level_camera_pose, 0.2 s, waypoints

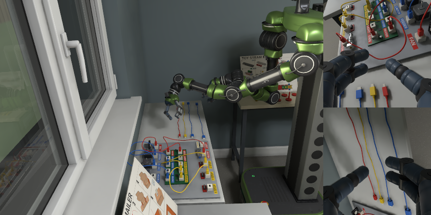R 233 719 1579, -53 82 19, 80 57 -19, 23, tips 0 -20 146, 12 20 147, -12 19 147. L 14 732 1379, 4 55 -84, -89 40 22, 23, tips 0 21 145, 12 -20 146, -12 -20 146. Base. Camera 877, -3 44 90, 100 8 0
R558680645447582519580557481023t500500500i500500500m500500500 L504683595504555416411540522023t500500500i500500500m500500500 B500500500

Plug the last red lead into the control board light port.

R558680646447583519580556480023 L503683596504554416411540522024 B514465499
